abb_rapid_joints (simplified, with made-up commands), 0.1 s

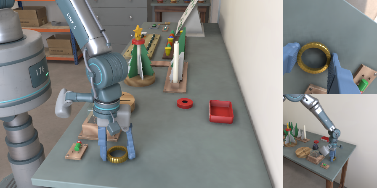R joints 37 65 76 -5 42 -134, 531 -397 12, -8 -1 -100, -98 -18 8, 58. Torso joints 244. Base. Camera 721 -983 500, -13 88 -45, 99 14 -3
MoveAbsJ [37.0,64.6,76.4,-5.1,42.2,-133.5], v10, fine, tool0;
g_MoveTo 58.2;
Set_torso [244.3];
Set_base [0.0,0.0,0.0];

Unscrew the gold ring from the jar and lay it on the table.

MoveAbsJ [37.0,65.1,76.0,-5.1,42.0,-133.7], v20, fine, tool0;
g_MoveTo 48.1;
Set_base [0.0,0.1,0.0];
